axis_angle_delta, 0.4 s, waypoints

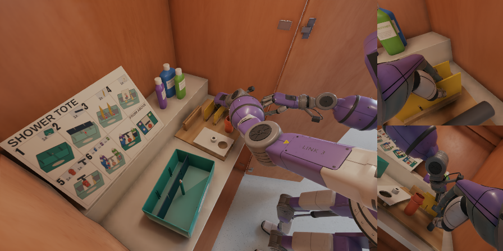R 336 -253 126, 58 10 -81, 80 13 59, 14, tips 15 33 124, 21 61 125, 4 62 125, -13 61 121. L 534 -275 70, 4 -40 -91, -98 18 -12, 0, tips 15 -40 125, 21 -56 126, 4 -53 126, -13 -51 122. Base. Camera 302 405 697, 39 -55 -74, -86 -51 -7

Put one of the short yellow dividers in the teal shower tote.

right position: 0.0 0.0 0.0; gripper: 1.4; thumb: 0.0 0.0 0.0; index: 0.0 0.0 0.0; middle: 0.0 0.0 -0.1
left position: 0.0 0.0 0.4; rotation: 0.94 0.28 -0.18 0.1; thumb: 0.1 -1.6 -0.6; index: -0.1 0.9 -0.3; middle: 0.0 0.2 -0.2; ring: 0.1 0.3 -0.2
